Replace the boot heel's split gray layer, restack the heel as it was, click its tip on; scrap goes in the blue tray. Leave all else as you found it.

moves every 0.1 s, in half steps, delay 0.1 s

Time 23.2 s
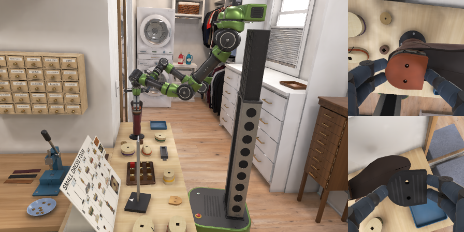C520 R453615714449586501515507599052t500466644i512535646m488535646e562604716 L443634663500600499490501599052t500535645i512465646m488465646e526591618

L533456509508498515500
L560470519513496522500
R502496498 L584488531518496529500
L601514541522494530500
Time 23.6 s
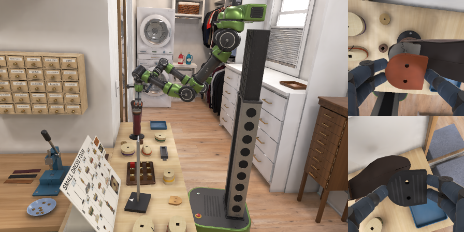C520 R453615714449586501515508599052t500466644i512535646m488535646e562604716 L446627664494600502489497599052t500535645i512465646m488465646e531595617

L608538548524492530500
L604562550523492524500
L596582550521492519500
L582596546519492511500
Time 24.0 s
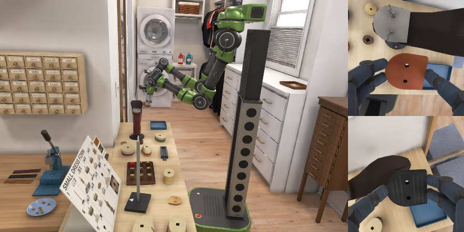C520 R453615714449586501515508599052t500466644i512535646m488535646e561604716 L462631672477596514487483598052t500535645i512465646m488465646e553605612

L572606545514490504500
L563612542509490495500
L555618538502490488500
L545622535495490481500
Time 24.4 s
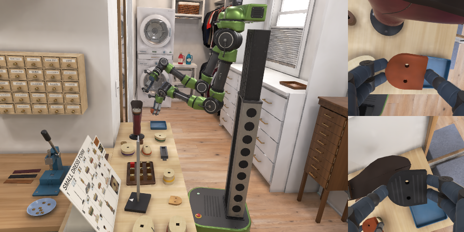C520 R453615714449586501515507599052t500466644i512535646m488535646e561604716 L474648680473594520483474595052t500535645i512465646m488465646e567608607

L538626530487490476500
L528626526482492473500
L523624522478492470500
L514610516476494472500
